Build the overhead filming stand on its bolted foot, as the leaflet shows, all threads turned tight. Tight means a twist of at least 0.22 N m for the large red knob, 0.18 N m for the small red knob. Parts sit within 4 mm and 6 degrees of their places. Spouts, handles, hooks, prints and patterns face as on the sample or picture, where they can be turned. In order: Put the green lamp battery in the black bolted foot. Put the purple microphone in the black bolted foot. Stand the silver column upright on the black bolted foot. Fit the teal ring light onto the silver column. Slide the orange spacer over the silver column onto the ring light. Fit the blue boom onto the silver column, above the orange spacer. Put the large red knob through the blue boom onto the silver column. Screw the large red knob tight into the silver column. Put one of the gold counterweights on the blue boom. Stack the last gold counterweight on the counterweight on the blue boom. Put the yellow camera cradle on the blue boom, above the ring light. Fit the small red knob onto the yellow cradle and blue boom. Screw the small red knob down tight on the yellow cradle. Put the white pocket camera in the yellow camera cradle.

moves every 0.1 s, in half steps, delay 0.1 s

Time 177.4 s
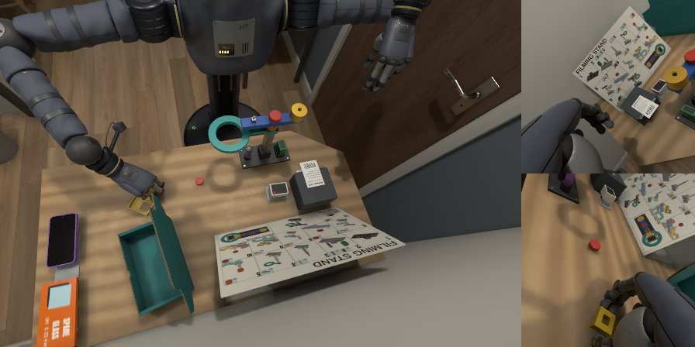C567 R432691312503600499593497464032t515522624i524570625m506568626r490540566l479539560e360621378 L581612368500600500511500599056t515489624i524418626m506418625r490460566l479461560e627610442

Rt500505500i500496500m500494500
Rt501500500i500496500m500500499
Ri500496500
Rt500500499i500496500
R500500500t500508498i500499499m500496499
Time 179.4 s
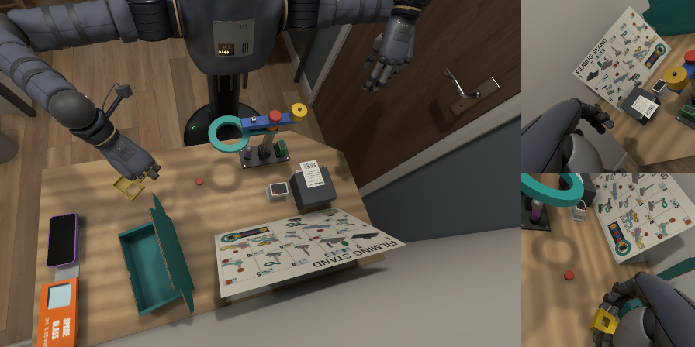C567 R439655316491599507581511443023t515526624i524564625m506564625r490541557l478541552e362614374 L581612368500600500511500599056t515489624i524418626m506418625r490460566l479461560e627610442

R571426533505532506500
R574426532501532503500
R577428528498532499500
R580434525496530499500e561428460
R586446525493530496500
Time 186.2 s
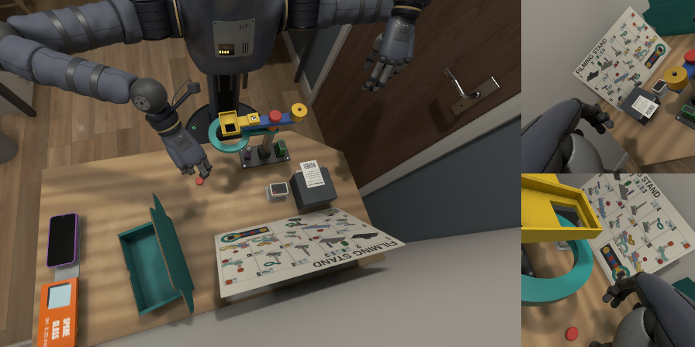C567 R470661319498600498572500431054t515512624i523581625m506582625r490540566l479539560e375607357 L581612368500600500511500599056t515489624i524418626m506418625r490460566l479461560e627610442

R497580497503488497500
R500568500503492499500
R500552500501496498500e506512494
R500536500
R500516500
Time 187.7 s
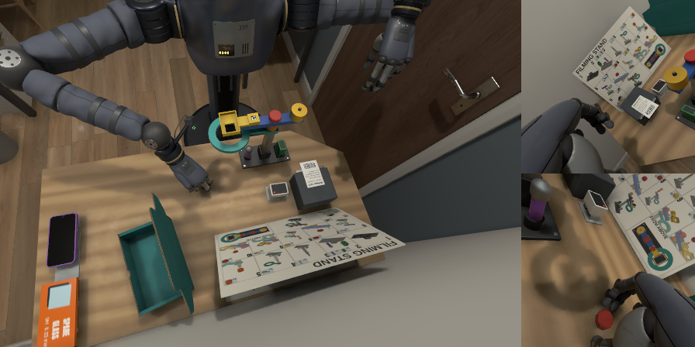C567 R469691319500600500580500440039t515519624i523573625m506573625r490540566l479539560e376618355 L581612368500600500511500599056t515489624i524418626m506418625r490460566l479461560e627610441

Rt500504500i500496500m500495500
Rt500505500i500496500m500495500
Rt500505500i500496500m500495500
Rt500505500i500496500m500495500
Rt500505500i500496500m500495500
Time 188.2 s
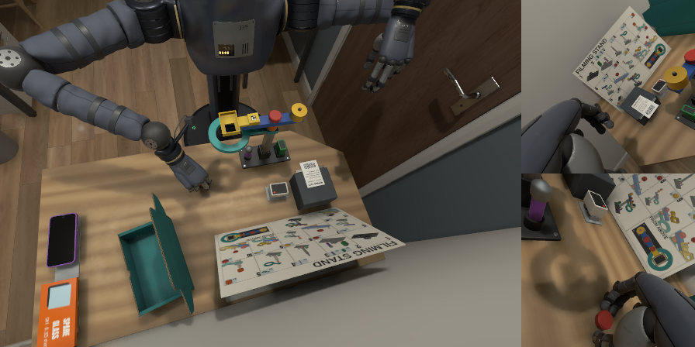C567 R469691319500600500580500440025t515526625i523567625m506565625r490540566l479539560e376618355 L581612368500600500511500599056t515489624i524418626m506418625r490460566l479461560e627610441

Rt499500500i500496501m500499500
Ri500498500
R500500500t500508498i500498499m500496498r500500499
Rt502516496i499497498m500493497r500500497l500500497
Ri499496498l501500497
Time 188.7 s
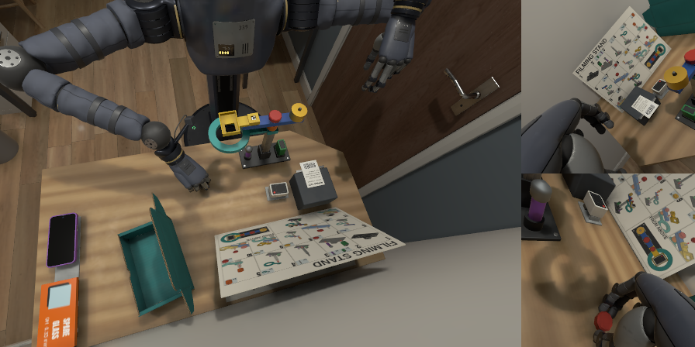C567 R469691319500600500580500440021t515527625i524563625m506563626r490540566l479539560e376618355 L581612368500600500511500599056t515489624i524418626m506418625r490460566l479461560e627610441

Rt501513497i499495499m500493498r500500497
Ri499493499r500500497l501501498
R500496500i499493498m500492497l501500498
R500484500r500500497l500500498
R500464500t500514496r500500497l500500498
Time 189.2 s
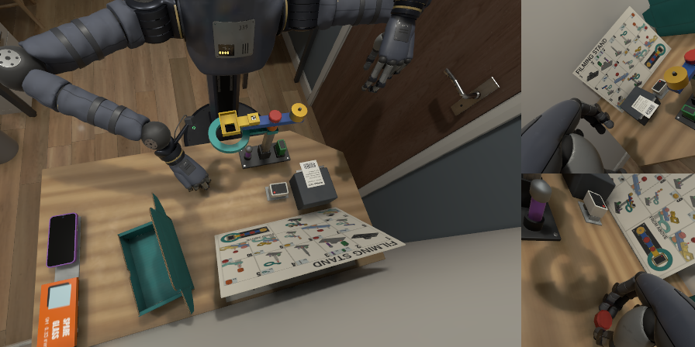C567 R469691319500600500580500440019t516529625i523564626m507562626r490540561l479540555e376618355 L581612368500600500511500599056t515489624i524418626m506418625r490460566l479461560e627610441

R500436500m499493497l500500498
R500412500500502500500r499501498l500501498
R502398501t501515495l500501498e494460513
R504396501502498501500i499493498m500492497r500501498e497458510
R508396500502492501500t501516495r500501499l500501499e503462505
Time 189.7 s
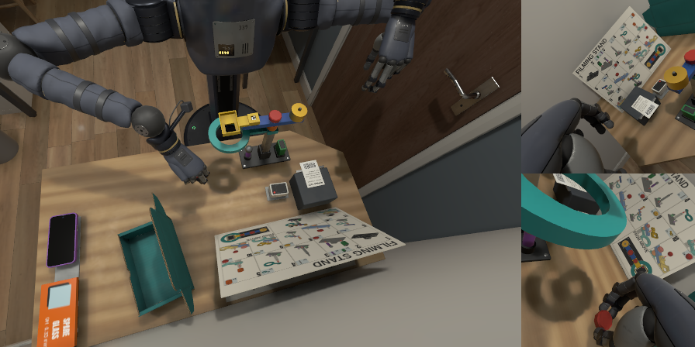C567 R469672319500600500579500439018t516529624i523564625m506562625r490541558l479541552e374611358 L581612368500600500511500599056t515489624i524418626m506418625r490460566l479461560e627610442

R515396500502488501500t501517495i499492498e509464499
R523398501500486500500m500491496r500501499e518464491
R529400501500484500500r500501499e525458487
R537402503500482500500r500501499
R542404507500482500500
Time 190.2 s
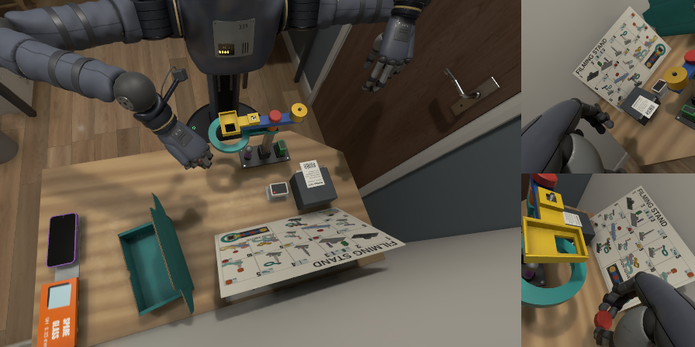C567 R474644319500600500586500448018t516530624i524564625m507562625r490542556l478541551e377601357 L581612368500600500511500599056t515489624i524418626m506418625r490460566l479461560e627610442

R550412516500482500500
R555420524500482500500
R556440536500482500500e545460483
R558462550500484500500e542462488
R562484563498486499500e542468488
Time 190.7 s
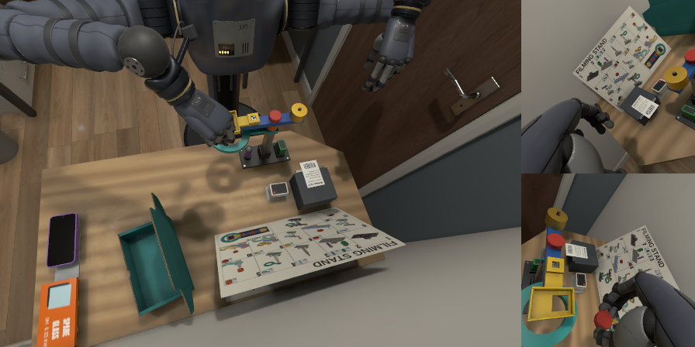C567 R487622324499600500593501464018t516530624i524564625m507562625r490543556l478542551e389590351 L581612368500600500511500599056t515489624i524418626m506418625r490460566l479461560e627610442

R568498572498488499500e547470485
R571504566500490500500e553470485
R566506556e554472488
R546512535501498498500e538482491
R522516517
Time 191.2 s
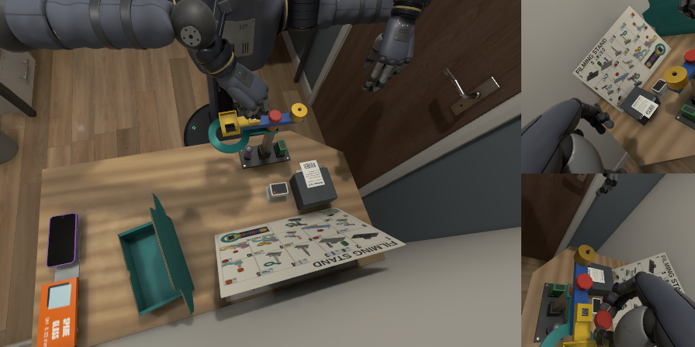C567 R505620342499600499596501473018t516530624i524564625m507562625r490543556l478542551e403581347 L581612368500600500511500599056t515489624i524418626m506418625r490460566l479461560e627610442

R506520506
R500520500
R500512500
hold
hold
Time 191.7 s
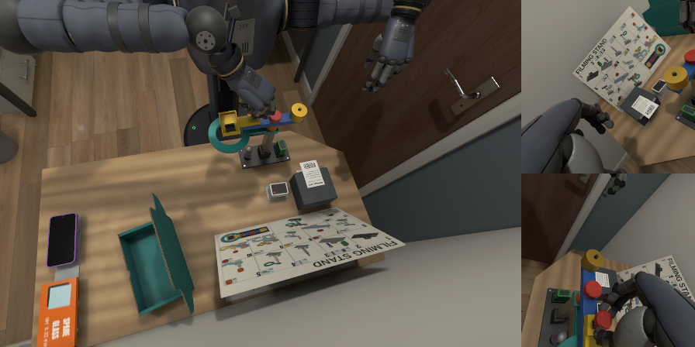C567 R509625344500600500596500474018t516530624i524564625m507562625r490543556l478542551e405581346 L581612368500600500511500599056t515489624i524418626m506418625r490460566l479461560e627610442

hold
hold
hold
R501502498
R499504497
R497506497
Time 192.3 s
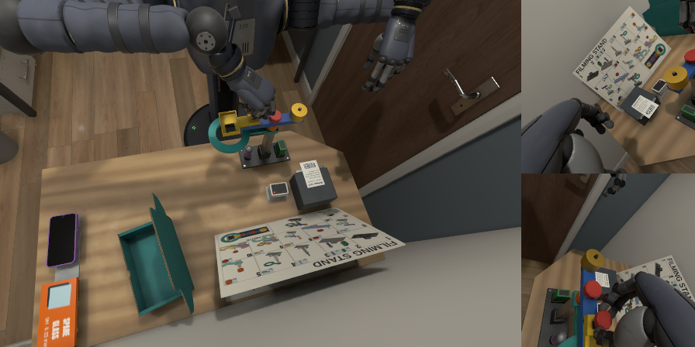C567 R509625344500600499596500474018t516530624i524564625m507562625r490543556l478542551e405581346 L581612368500600500511500599056t515489624i524418626m506418625r490460566l479461560e627610442

R497506497501500498500
R499506497
R500508500
R500508500
R500508500
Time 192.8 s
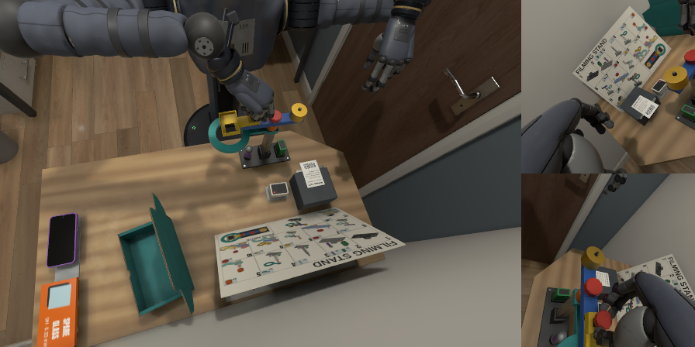C567 R508627343501600500596499474018t516530624i524564625m507562625r490543556l478542551e404582346 L581612368500600500511500599056t515489624i524418626m506418625r490460566l479461560e627610442

R500508500
R500510500
R500508500
hold
hold
R500504500501508503500t500516495m499492497
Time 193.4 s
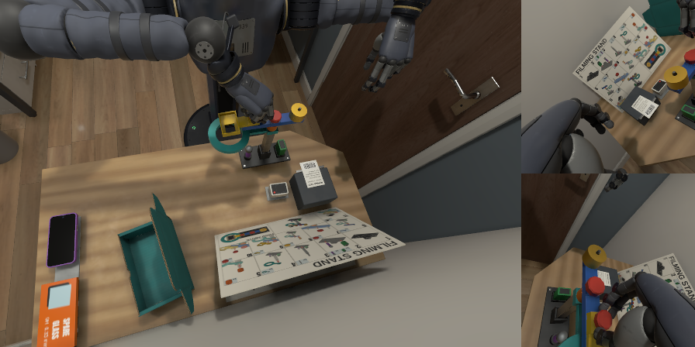C567 R508628343501600500596499474018t516530624i524564625m507562625r490543556l478542551e404583345 L581612368500600500511500599056t515489624i524418626m506418625r490460566l479461560e627610442

R500504500503518503500t500515496m499493498 L500500500500498500500
R500502500501534503500
R500502500499550502500t502514496e518452524
R500504500499572502500i499493498
R499504502499590502500
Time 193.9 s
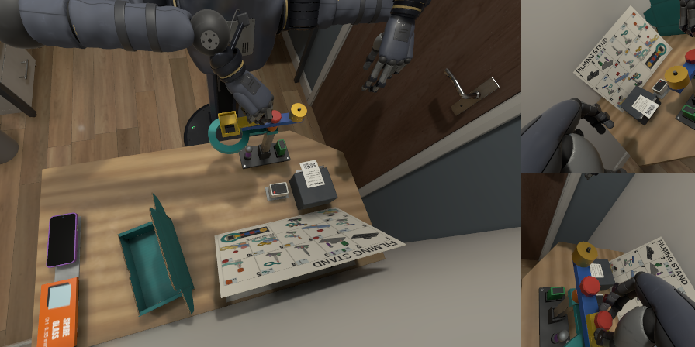C567 R508628343500600501587500451018t515529624i523563625m506562625r490543556l478542551e406577348 L581612368500600500510500599056t515489624i524418626m506418625r490460566l479461560e627610442

R500504500499596502500e575422542
R500504500499598502500
R500502500499598502500
R501502498499598502500e602450542
R501504498499598502500
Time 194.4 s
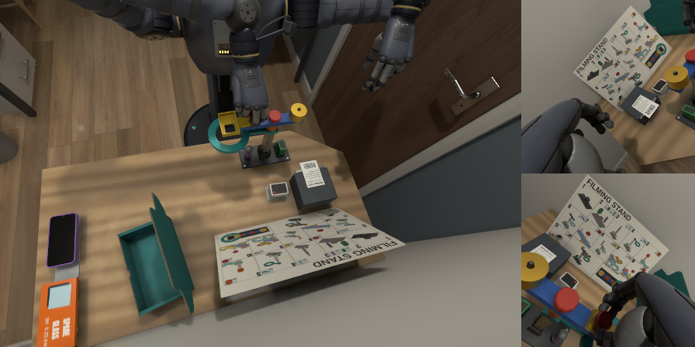C567 R508628343500600501519501402018t515529624i524563625m506561625r490543556l478542551e425559358 L581612368500600500510500599056t515489624i524418626m506418625r490460566l479461560e627610442

R500504500497598501500
R500504500497598501500e594488529
R500504500499598502500
R502502501500598500500e569524488
R502504501500598500500e548554446
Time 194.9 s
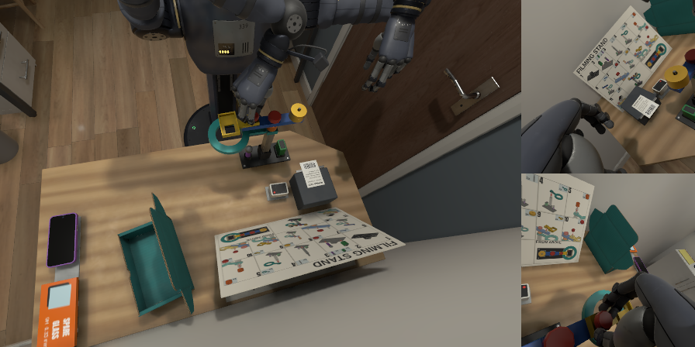C567 R508629343500600500434500425018t515529624i524563625m506561625r490543556l478542551e450553367 L581612368500600500510500599056t515489624i524418626m506418625r490460566l479461560e627610442

R501504498502590501500e531570428
R499504497502582501500e522556448
R498504499501562503500e521516492
R499504502499530502500
R501502503
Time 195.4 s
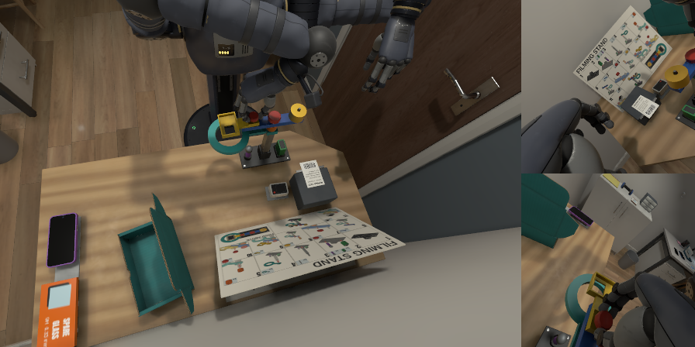C567 R508629343499600501400499492018t515529624i524563625m506561626r490543556l478542551e459564357 L581612368500600500510500599056t515489624i524418626m506418625r490460566l479461560e627610442

hold
hold
Rt502507499i500497499m500497499
R502502501500498500500t500499500i500499500m500499500
R502502501500494500500t500499500i500501500m500501500e497508491
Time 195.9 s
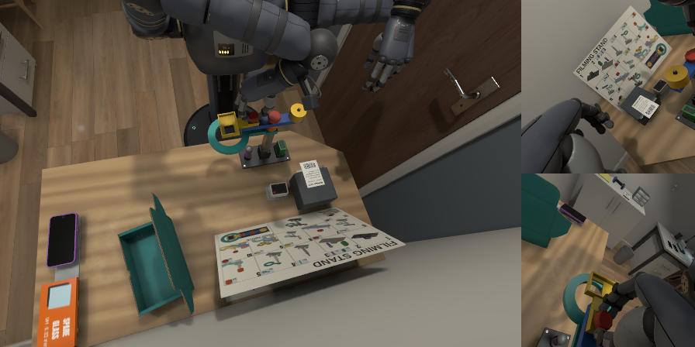C567 R508629343499600500400499495019t515529624i524563625m506562626r490543556l478542551e459564357 L581612368500600500510500599056t515489624i524418626m506418625r490460566l479461560e627610442

R500504500503490499500t500498500i500503500m500503500e492512485
R498504499503476499500t500497500i500504500m500505500e488512484
R498500499500458500500t500495500i500506500m500508500r500499502l500499501e487492502
R499498502500430500500r500497503l500499504e484456539
R501498503500408500500t500499500r500498506l500499503e467448544
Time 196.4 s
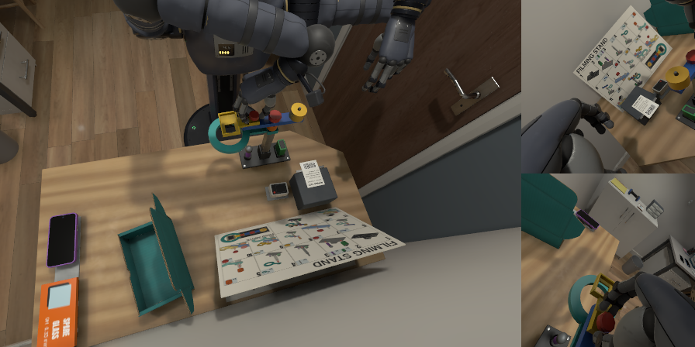C567 R508629343499600501403500476029t515524625i524568625m506567626r490542556l478541551e457565355 L581612368500600500510500599056t515489624i524418626m506418625r490460566l479461560e627610442

R499498502500398500500r500499504l501499505
R498500499501396498500l501499504
R497502497503398499500r500500502l501499504
R498500499502398501500r500500502l500500502 L499500497
R499498502500396500500r500500502
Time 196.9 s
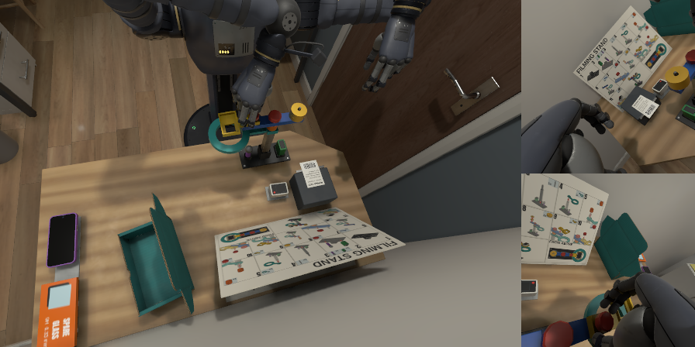C567 R508629343499600501461501408033t515523625i524570625m506571626r490540562l479539558e441559357 L581612368500600500510500599056t515489624i524418626m506418625r490460566l479461560e627610442

R499500502501396498500r500500502l500500501
R500500500501398498500r500500502e399558466
R499500497501398498500
R498500499502398501500
R500500500502400501500e436576471
